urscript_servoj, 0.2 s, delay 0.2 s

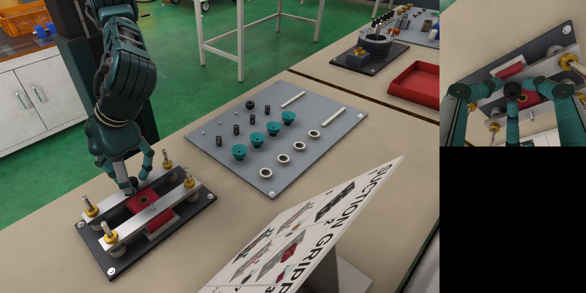R joints 29 33 54 -34 -105 -58, 448 -272 922, 7 -4 -100, 89 45 4, 35, tips 0 -26 152, 22 13 152, -22 13 152. Torso joints 835. Base. Camera 869 -424 1350, -53 53 -66, 74 67 -6
servoj([0.5076, 0.5774, 0.9451, -0.5855, -1.8382, -1.0111])
rq_move(195)
set_thumb([0.000, -0.026, 0.152])
set_index([0.022, 0.013, 0.152])
set_middle([-0.022, 0.013, 0.152])
set_torso([0.835])
set_base([0.000, 0.000, 0.0000])

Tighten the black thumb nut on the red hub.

servoj([0.4809, 0.3499, 1.3096, -0.6947, -1.4075, -1.7762])
rq_move(196)
set_base([0.000, 0.000, 0.0001])
